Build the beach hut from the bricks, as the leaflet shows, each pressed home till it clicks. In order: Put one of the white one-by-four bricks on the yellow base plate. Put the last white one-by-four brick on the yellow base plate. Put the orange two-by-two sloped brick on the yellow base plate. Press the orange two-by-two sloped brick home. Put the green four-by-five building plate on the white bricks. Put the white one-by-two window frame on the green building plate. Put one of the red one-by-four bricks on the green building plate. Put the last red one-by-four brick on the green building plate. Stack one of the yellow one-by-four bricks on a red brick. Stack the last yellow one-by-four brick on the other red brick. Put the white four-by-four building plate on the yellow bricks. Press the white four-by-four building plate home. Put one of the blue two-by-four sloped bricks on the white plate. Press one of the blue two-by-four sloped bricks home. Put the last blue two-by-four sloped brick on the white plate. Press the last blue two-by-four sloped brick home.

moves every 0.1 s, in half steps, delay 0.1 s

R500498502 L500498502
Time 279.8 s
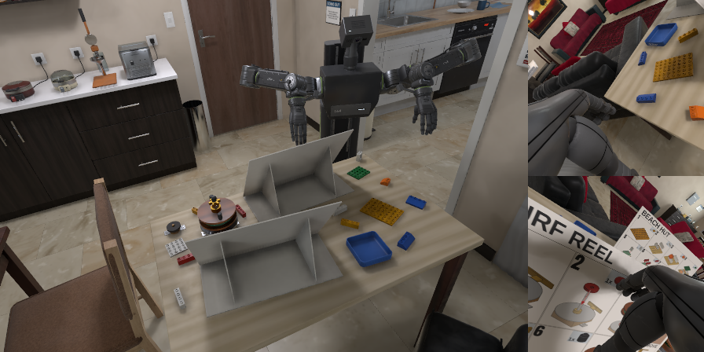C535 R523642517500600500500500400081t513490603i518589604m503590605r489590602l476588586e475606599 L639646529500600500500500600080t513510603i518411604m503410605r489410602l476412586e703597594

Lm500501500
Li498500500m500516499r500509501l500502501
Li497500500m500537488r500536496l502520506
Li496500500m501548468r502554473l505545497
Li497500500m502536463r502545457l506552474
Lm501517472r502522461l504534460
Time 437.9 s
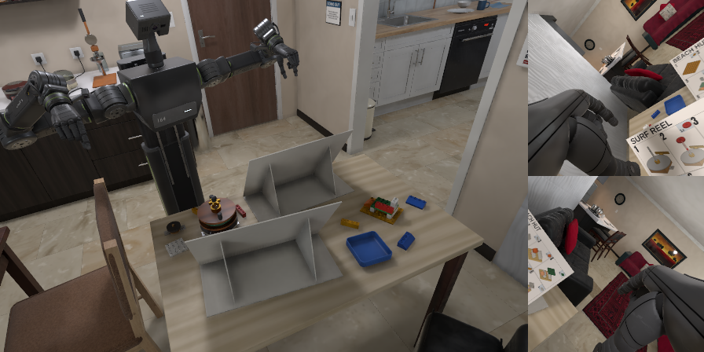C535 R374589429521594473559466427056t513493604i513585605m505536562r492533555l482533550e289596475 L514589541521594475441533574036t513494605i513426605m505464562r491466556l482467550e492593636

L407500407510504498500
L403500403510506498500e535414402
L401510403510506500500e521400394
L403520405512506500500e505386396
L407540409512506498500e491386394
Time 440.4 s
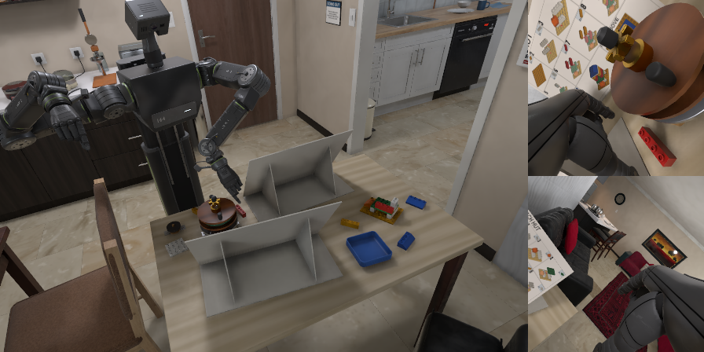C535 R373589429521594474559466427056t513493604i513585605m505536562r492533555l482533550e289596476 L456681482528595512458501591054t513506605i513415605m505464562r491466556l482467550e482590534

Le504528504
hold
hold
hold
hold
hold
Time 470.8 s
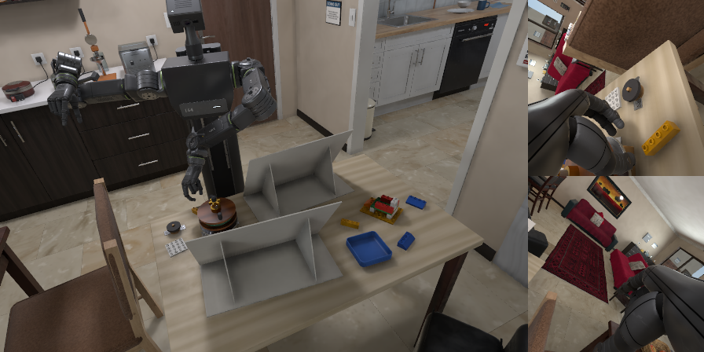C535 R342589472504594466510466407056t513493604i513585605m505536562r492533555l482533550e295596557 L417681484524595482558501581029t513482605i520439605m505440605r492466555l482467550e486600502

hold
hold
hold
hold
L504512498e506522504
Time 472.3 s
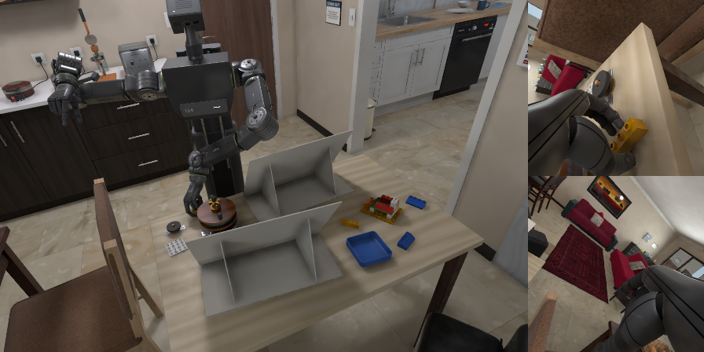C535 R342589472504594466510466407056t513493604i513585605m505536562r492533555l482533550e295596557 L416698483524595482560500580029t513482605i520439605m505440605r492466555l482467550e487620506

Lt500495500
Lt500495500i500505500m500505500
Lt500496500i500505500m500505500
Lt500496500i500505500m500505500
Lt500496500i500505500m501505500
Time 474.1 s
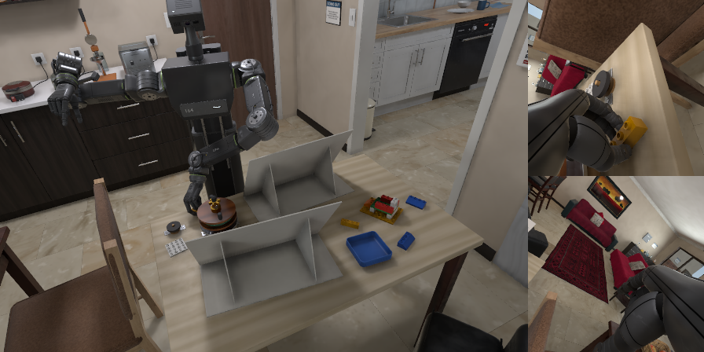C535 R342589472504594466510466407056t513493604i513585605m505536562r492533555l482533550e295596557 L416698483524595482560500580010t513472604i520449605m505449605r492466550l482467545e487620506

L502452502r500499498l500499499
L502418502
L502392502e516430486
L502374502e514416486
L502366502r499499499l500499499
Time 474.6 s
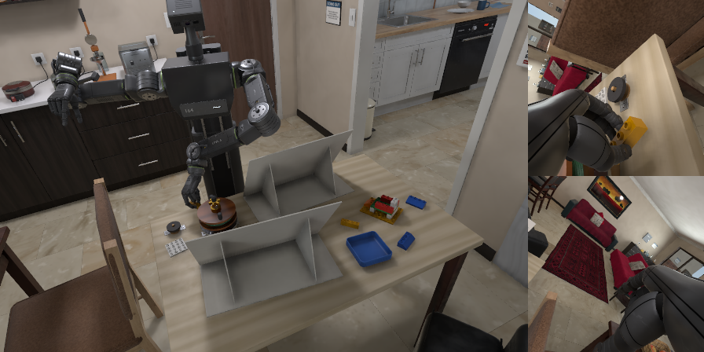C535 R342589472504594466510466407056t513493604i513585605m505536562r492533555l482533550e295596557 L416686483524595481560500580010t513472604i520449605m505449605r492465548l482466544e490614505

L502364502e516410494
Re500496500 L506364502e510388498
L518366504e516372506
L532370506500502498500e532378518
L554376508e560396533
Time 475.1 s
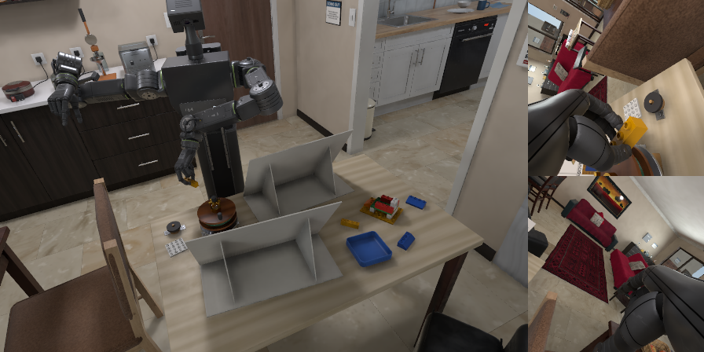C535 R342589472504594466510466406056t513493604i513585605m505536562r492533555l482533550e295596557 L417658483524595481560501580010t513472604i520449605m505449605r491465547l482465543e493592503

L574386509e580418545
L592398513e598436557
L604408515502502500500e609450569
L610416515e613462581
L612418515e611470591
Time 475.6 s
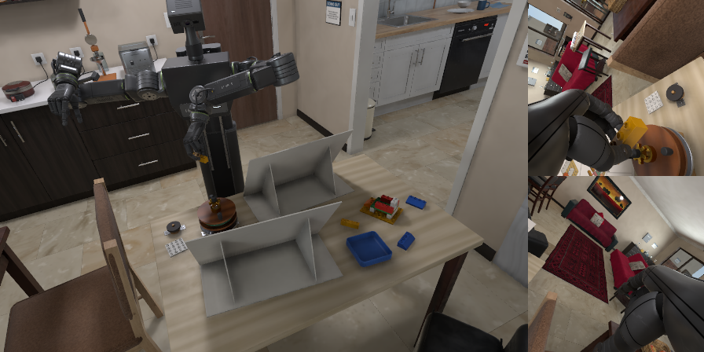C535 R342589472504594466510466407056t513493604i513585605m505536562r492533555l482533550e295596557 L433634484524595481562501579010t513472604i520449605m505449605r491465547l482465543e511574513

L612420515502502500500e605480599
L612418515
L612418515
L612420515500502500500
L616426515
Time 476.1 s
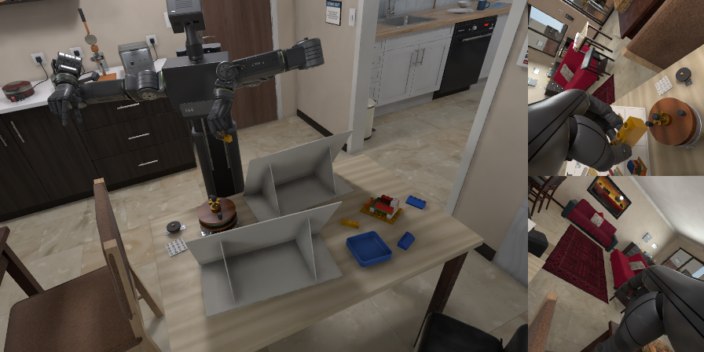C535 R342589472504594466510466407056t513493604i513585605m505536562r492533555l482533550e295596557 L456617487523595481563500578010t513472604i520449605m505449605r491465547l482465543e534570534

L620434515
L626448515502502500500
L630462517
L636482517
L638496517
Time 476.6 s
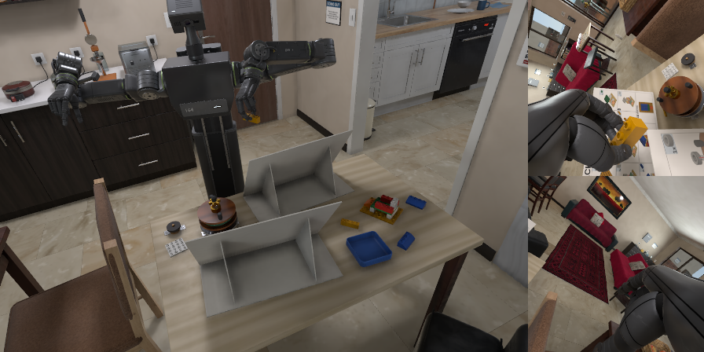C535 R342589472504594466510466407056t513493604i513585605m505536562r492533555l482533550e295596557 L484603490522596481564501576010t513472604i520449605m505449605r491465547l482465543e549580561

L638510517500502500500
L636516519
L636518519502502500500
L636518519
L636518517
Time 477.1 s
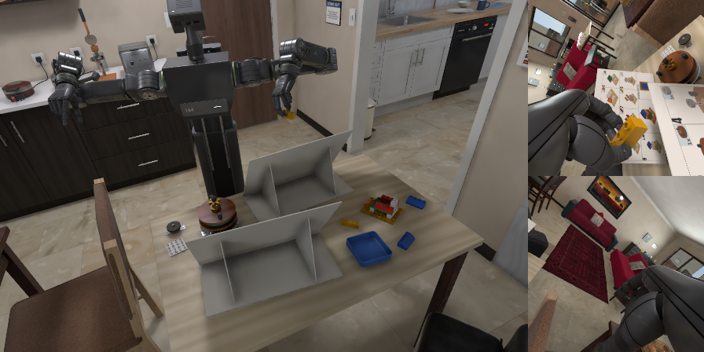C535 R342589472504594466511466407056t513493604i513585605m505536562r492533555l482533550e295596557 L514605493521596480566501575010t513472604i520449605m505449605r491465547l482465543e553592579

L632520517500502500500
Re500498500 L618532515e496530538
L598546515
L562554509
L530550506
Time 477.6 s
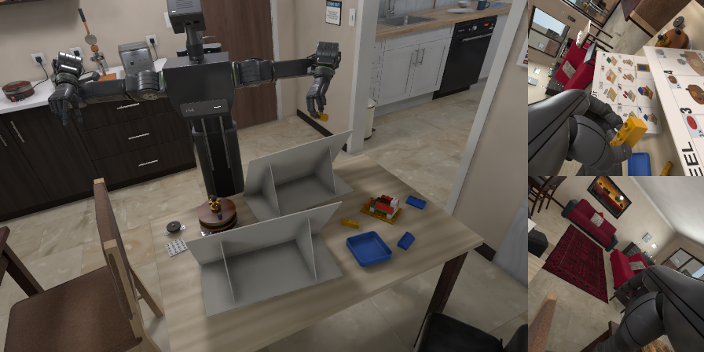C535 R342589472504594466511466406056t513493604i513585605m505536562r492533555l482533550e295596557 L537611495520596480567502575010t513472604i520449605m505449605r491465547l482465543e553597587

L506534502500500498500
L498516502
Lt503482494i498510497r500499500
hold
hold
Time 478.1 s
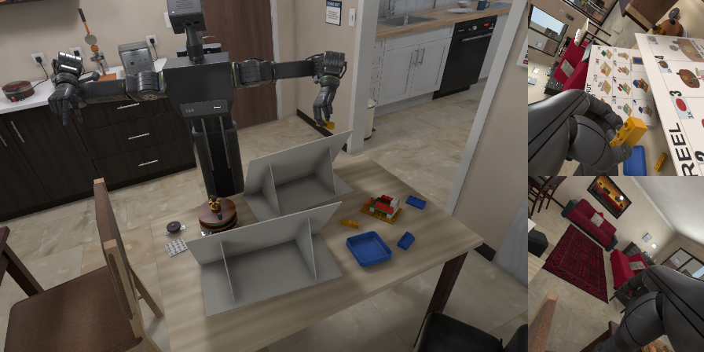C535 R342589472504594466510466407056t513493604i513585605m505536562r492533555l482533550e295596557 L541618495521596481567501574010t513472604i520449605m505449605r491464547l482465543e552599590

B501503500
B505511500
L502500502 B511522500
B517534500
B522545501
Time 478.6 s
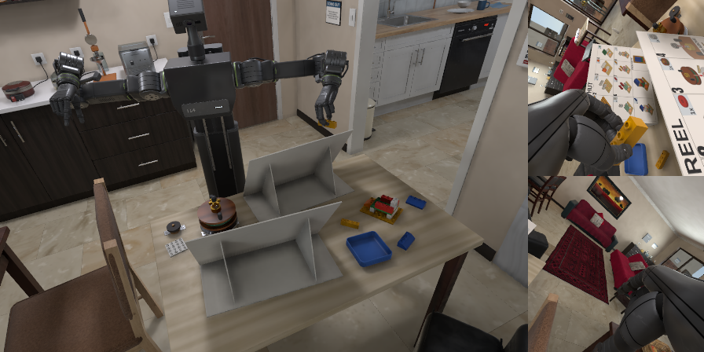C535 R345590471504594466510466407056t513493604i513585605m505536562r492533555l482533550e300596555 L544617495521596480567500575010t514472604i520449605m505450605r491464547l482465543e557599588

B525553501
B527558501
Lt501482493m500507497 B529560501
B529559501
B527556501
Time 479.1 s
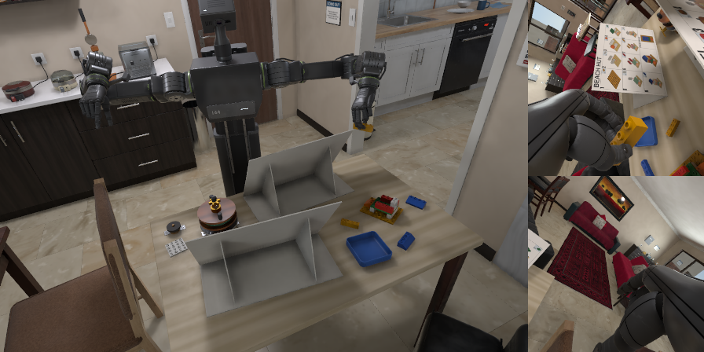C535 R375589461504594466511466407056t513493604i513585605m505536562r492533555l482533550e328596545 L574618485521596481566501575010t514472604i520449605m505450605r491464547l482465543e585599579

B524551501
B520543501
B516532501
B510520500
hold
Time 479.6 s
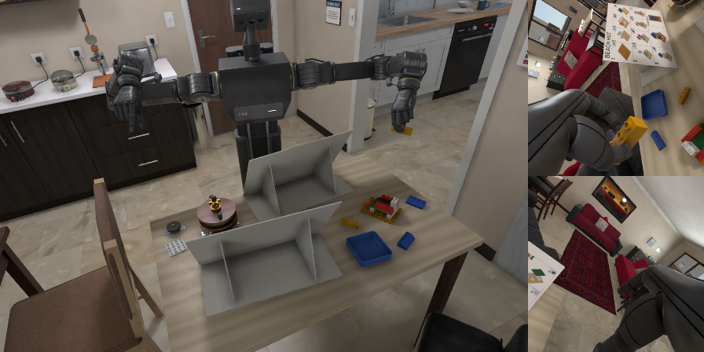C535 R403589451503594466511466407056t513493604i513585605m505536562r492533555l482533550e355596535 L602618476520596481566501575010t513472604i520449605m505449605r491464547l482465543e612599570

hold
hold
hold
hold
hold
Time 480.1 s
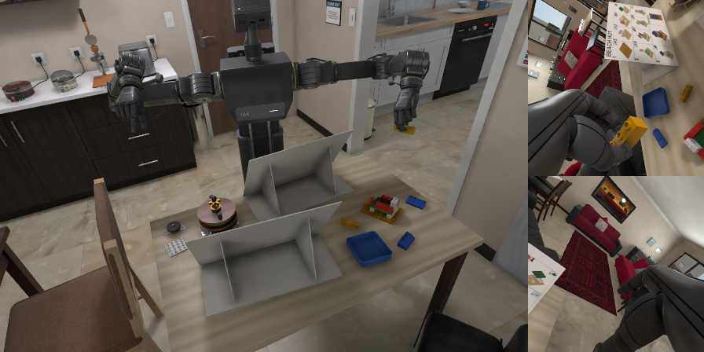C535 R402589451504594466511466407056t513493604i513585605m505536562r492533555l482533550e355596535 L601618476521596481566501575010t513472604i520449605m505449605r491464547l482465543e612599570

hold
hold
L496500504
L498518502
L500544500
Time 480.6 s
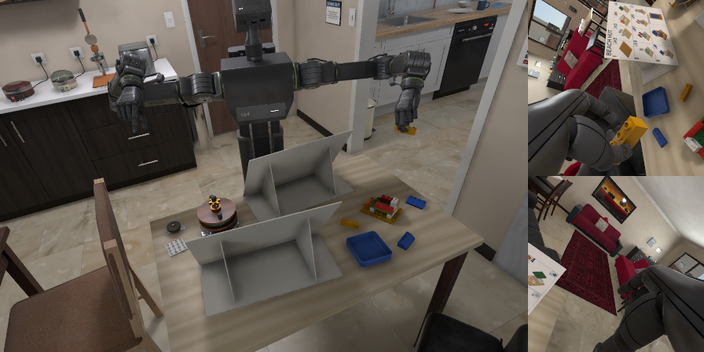C535 R402589451504594466511466407056t513493604i513585605m505536562r492533555l482533550e355596535 L601618475521596481566501575010t513472604i520449605m505449605r491464547l482465543e612599570

L500576500
L500600502
L498616502
L498624502
L498628502
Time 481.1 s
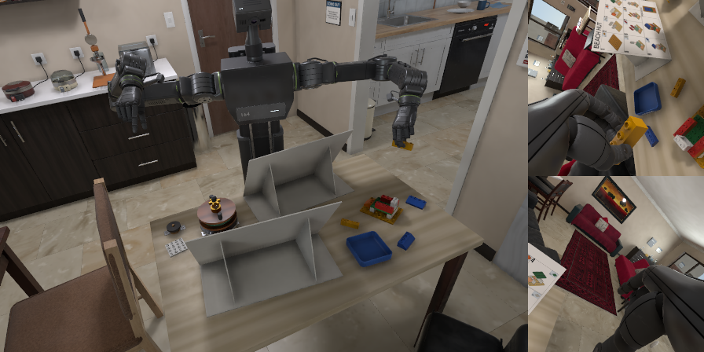C535 R402589451504594466511466407056t513493604i513585605m505536562r492533555l482533550e355596535 L601634475521596481566501575010t513472604i520449605m505449605r491464547l482465543e611600573

L498628502
L498628502e502504482
L498628502e504504474
L498624502e506500464
L498614502
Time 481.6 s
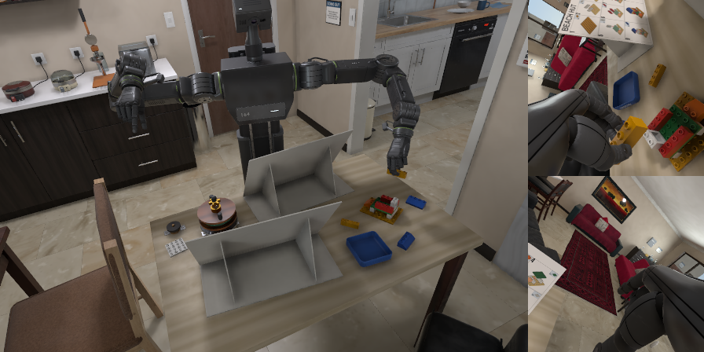C535 R402589451504594466511466407056t513493604i513585605m505536562r492533555l482533550e355596535 L601662475521596481566501575010t513472604i520449605m505449605r491464547l482465543e612601570

L500592502
L500566502
L500536502
hold
hold
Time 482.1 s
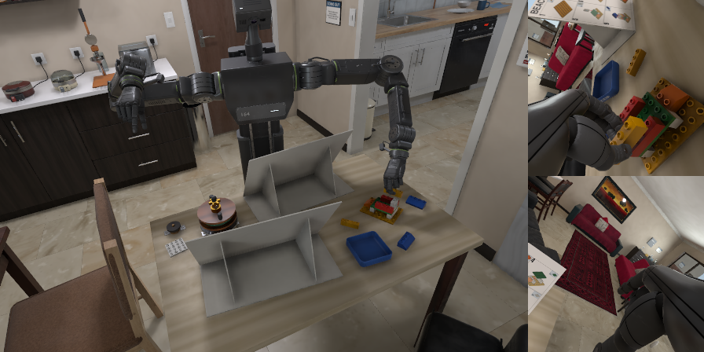C535 R402589451504594466511466407056t513493604i513585605m505536562r492533555l482533550e355596535 L601681475521596481566501575010t513472604i520449605m505449605r491464547l482465543e613600562

hold
Lt501483494i499510496m499508497
hold
hold
L492506498498502500500
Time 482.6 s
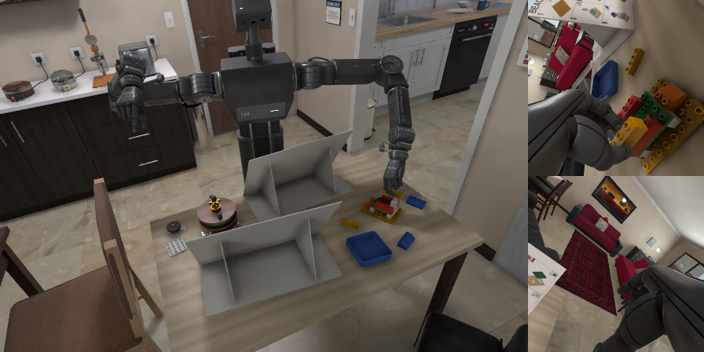C535 R402589451504594466511466407056t513493604i513585605m505536562r492533555l482533550e355596535 L601682475521596481566501575010t513472604i520449605m505449605r491464547l482465543e613600562

L486512496498504502500
L486514496
L492510498
L496508500
L498508502
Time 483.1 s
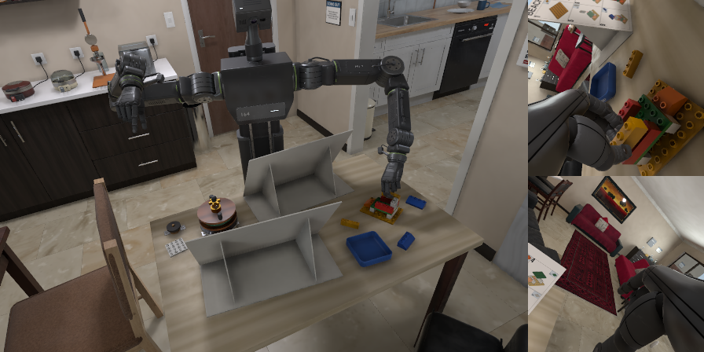C535 R402589451504594466511466407056t513493604i513585605m505536562r492533555l482533550e355596535 L599684474520596480567502574010t513472604i520450605m505449605r491464547l482465543e613600560

L498512502
L500516502
L500518502
L500518502
hold
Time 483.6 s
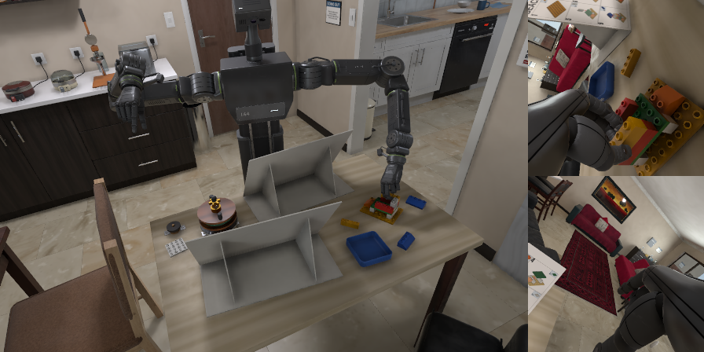C535 R402589451504594466511466407056t513493604i513585605m505536562r492533555l482533550e355596535 L599686474520596479567502574010t513473604i520450605m505450605r491464547l482465543e613600558

hold
L500506502
L500500502
L500498502
hold
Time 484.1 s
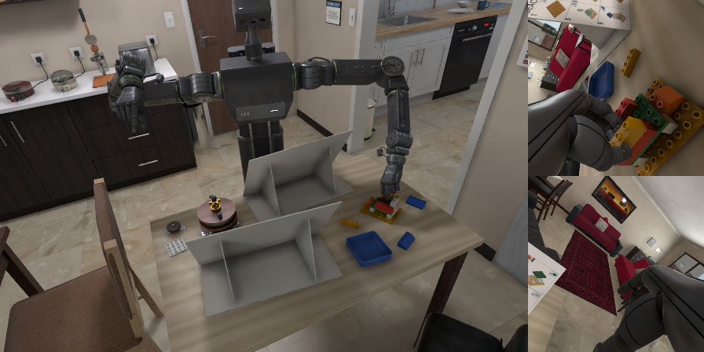C535 R402589451504594466511466407056t513493604i513585605m505536562r492533555l482533550e355596535 L599686474520596479567502574010t512473604i520450605m505450605r491464547l482465543e613600558

L500500502
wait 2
Lt502486496i498507498m500505498
Lt501495499i499502499m500502499
L500500502t500501500i500499500m500499500
Lt500501500i501499500m500499500
Lt500502500i501498500m500498500
Lt500502500i500498500m500498500
Lt500506500i500494500m500494500r500501501l500501501
Lt500505500r500500503
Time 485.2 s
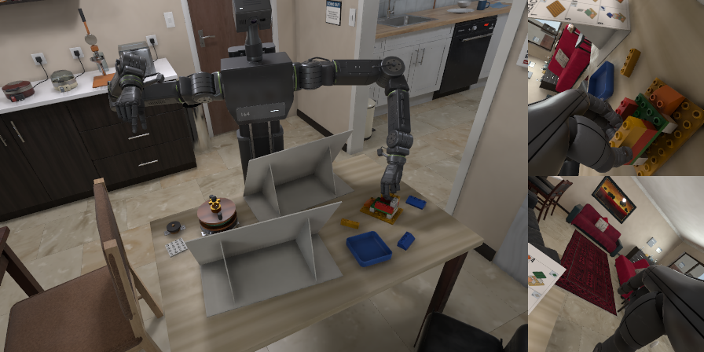C535 R402589451504594466511466407056t513493604i513585605m505536562r492533555l482533550e355596535 L599686474520596480567502574016t513475605i521447605m505447605r491464547l482465543e613600558

Li500496500r500502505l500502504
Lt500501500r500501503
Lr500502503l501502503
Lr500501503l501500504
L500496502r500501503
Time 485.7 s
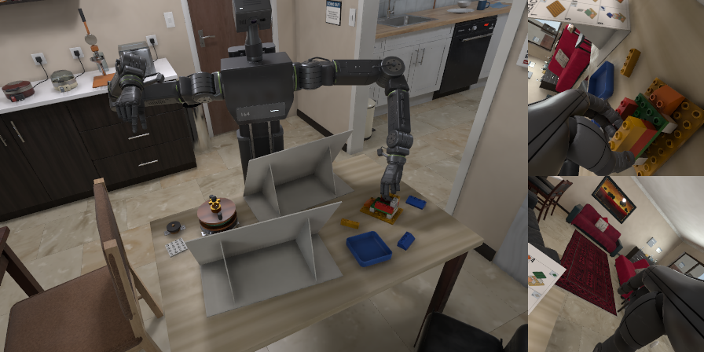C535 R402589451504594466511466407056t513493604i513585605m505536562r492533555l482533550e355596535 L599686474520596480567502574025t512480605i520442605m505442605r492466551l482467547e613600558

hold
L498492502r500500502
L498476502
L500458502
L500446502
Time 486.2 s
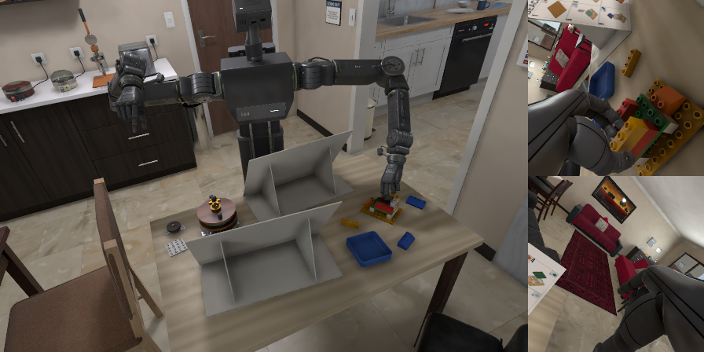C535 R402589451504594466511466407056t513493604i513585605m505536562r492533555l482533550e355596535 L599683474520596480568502574025t512480605i520442605m505442605r492467555l482467550e613600561

L500448502
L498464502
hold
hold
hold
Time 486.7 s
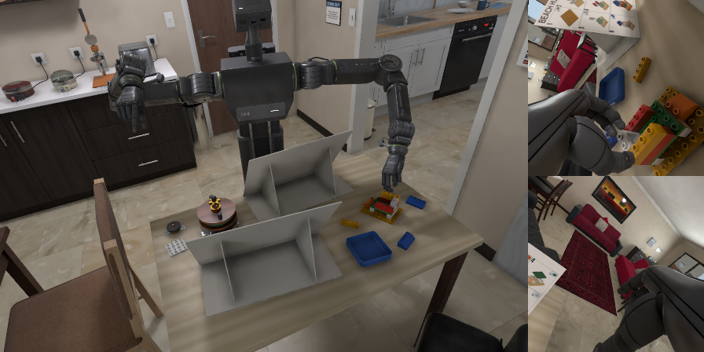C535 R402589451504594466511466407056t513493604i513585605m505536562r492533555l482533550e355596535 L599675474520596480567502574025t512480605i520442605m505442605r492467556l482467550e612600564

hold
L484502492502498502500
L468506482504494504500t500502500i500498500m500497500
L442512464508488508500
L424518455510484512500
L408522447512482516500
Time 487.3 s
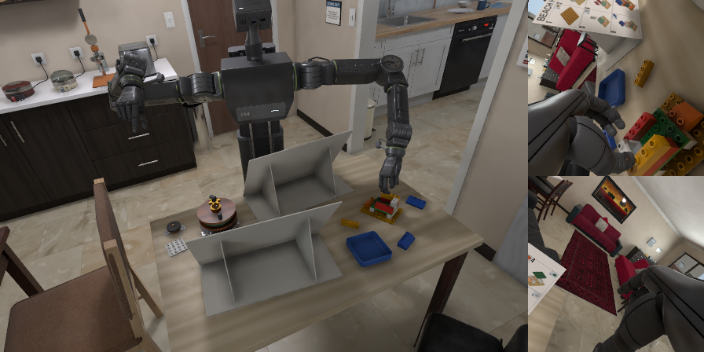C535 R402589451504594466511466407056t513493604i513585605m505536562r492533555l482533550e355596535 L594677471518597482565502576028t512481605i520440605m505440605r492467556l482467550e613600560

L402522443512482516500
L397522441512480516500
L397522441510480518500
L402520445510480518500
L412520451508482516500
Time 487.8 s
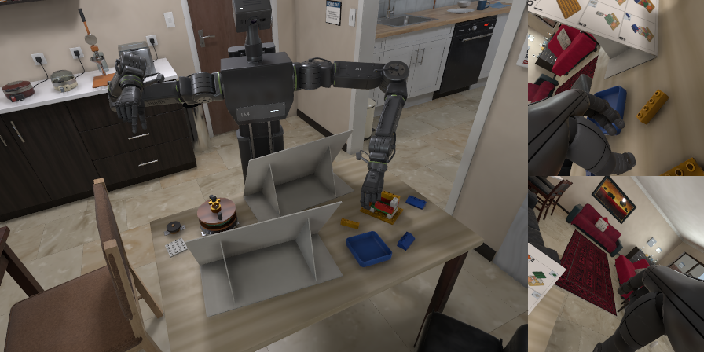C535 R402589451504594466511466407056t513493604i513585605m505536562r492533555l482533550e355596535 L573682459509599494554500584030t512482605i520440605m505439605r492467556l482467550e610600538

L430514463508486512500
L450510472504490510500
L474504486502494506500
L490502494
hold
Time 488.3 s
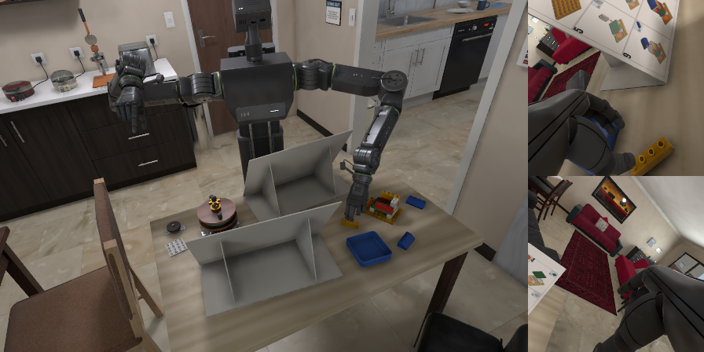C535 R402589451504594466511466407056t513493604i513585605m505536562r492533555l482533550e355596535 L558685451500600500545500589030t512482605i520440605m505439605r492467556l482467550e605604526

hold
hold
L502512510
L504526520
L504546526
L504554524
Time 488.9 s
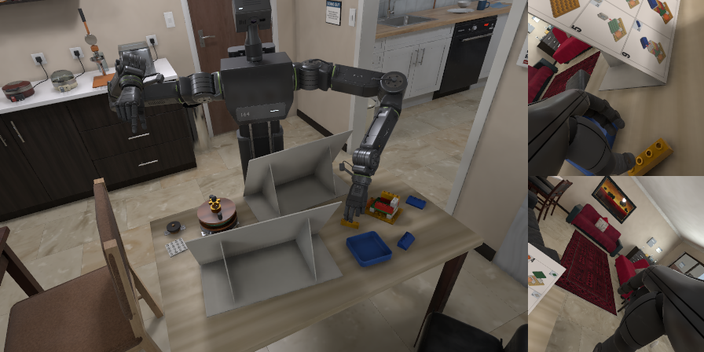C535 R402589451504594466511466407056t513493604i513585605m505536562r492533555l482533550e355596535 L558687452500600500545500589030t512482605i520440605m505439605r492467556l482467550e605605526

L502554516
L500542510
L500526504
hold
hold
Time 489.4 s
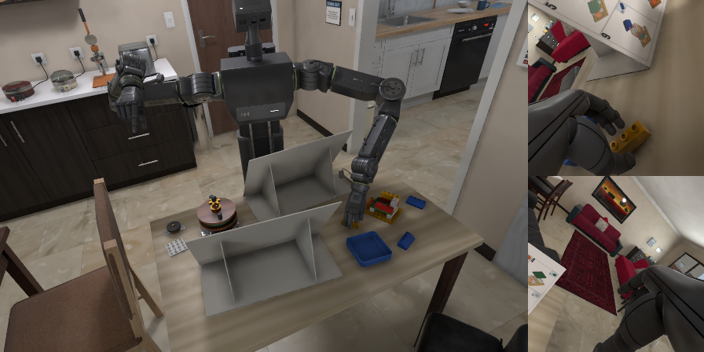C535 R402589451504594466511466407056t513493604i513585605m505536562r492533555l482533550e355596535 L559697455500600500545500589030t512482605i520440605m505439605r492467556l482467550e604610526

Lt500496500i500502500m500503500
Lt500494500i500504500m500505500
Lt500494500i500504500
Lt500495500i500504500m500505500
Lt500496500i500504500m500505500
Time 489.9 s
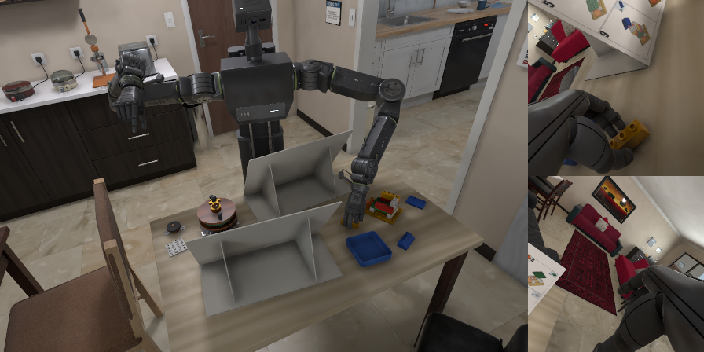C535 R402589451504594466511466407056t513493604i513585605m505536562r492533555l482533550e355596535 L559697455500600500545500589019t512476605i520444605m505444605r492467556l482467550e604610526

Lt500495500i500504500m500505500
Lt500495500i499505500m500505500
Lt500499500i499505500m500503500
Lt500496499i499501500m500502499
Lt501488496i499504498m500505497r500499498l500500499
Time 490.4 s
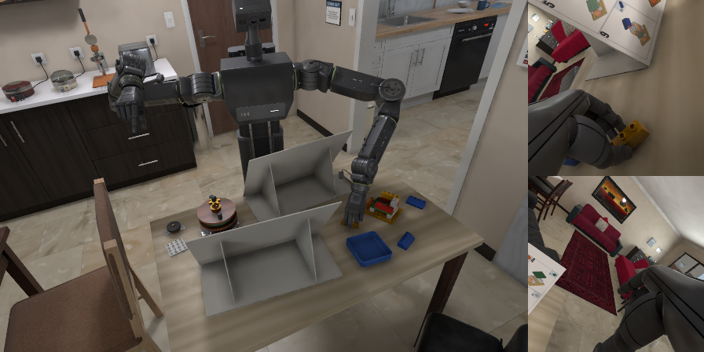C535 R402589451504594466511466407056t513493604i513585605m505536562r492533555l482533550e355596535 L559697455500600500545500589013t512474605i520448606m505448606r492467556l482467550e604610526

Lt502480493i499506497m500507496r500500497l500500498
Lt502479492i499508497m500509496
Li499509497r500500498l501500498
Lt502481493r500500498l501500498
Lr500500498
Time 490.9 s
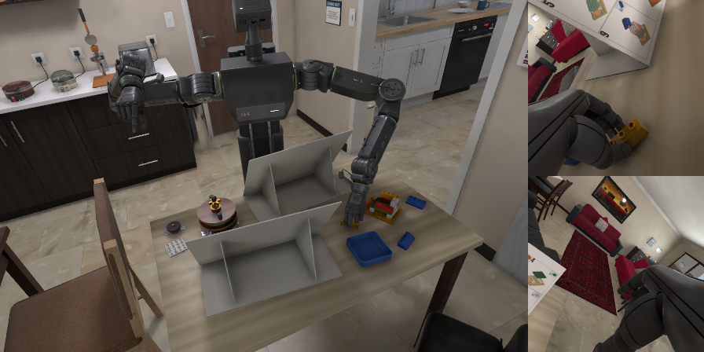C535 R402589451504594466511466407056t513493604i513585605m505536562r492533555l482533550e355596535 L559697455500600500545500589010t513471604i520448605m505448605r492466553l482467548e604610526

Lr500500498l500500498
hold
Lr500500498l500500498
L500494502
L502476502e504480500
L510454504500502500500r500499498l500499499
L540438514500510500500
L574434525500518500500e526448554
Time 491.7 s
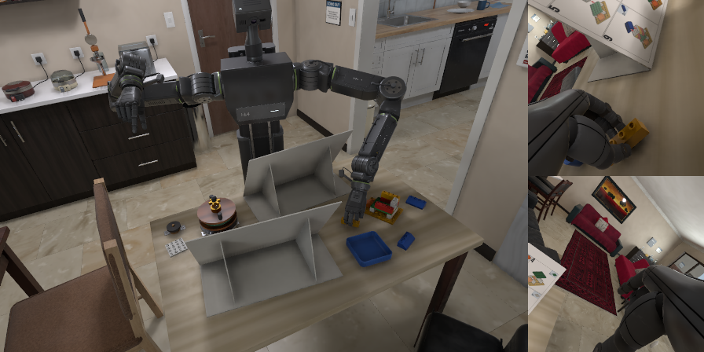C535 R402589451504594466511466407056t513493604i513585605m505536562r492533555l482533550e355596535 L559694455500600500545500589010t513471604i520448605m505448605r492466549l482467544e605608526

L602438533500526500500e529464574
L616440537500530500500e527482586
L616444537500532502500m499510496r499499499l500499499e519496574
L608452535498530502500e513500562
L578482525500522502500e506502532
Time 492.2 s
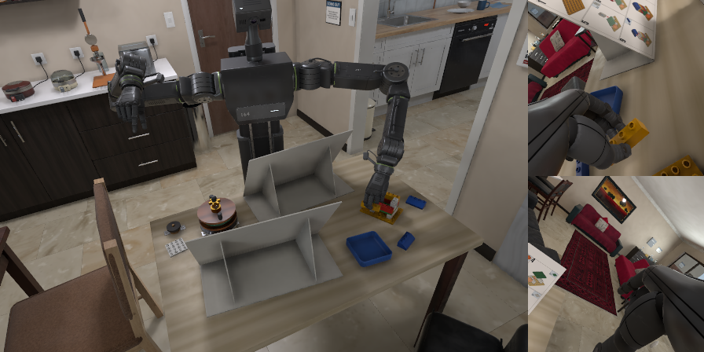C535 R402589451504594466511466407056t513493604i513585605m505536562r492533555l482533550e355596535 L580681461501600500560500580010t513471604i520448605m505448605r492466548l482466543e611600541

L544512516
L518522506
L506514502500502500500
hold
hold
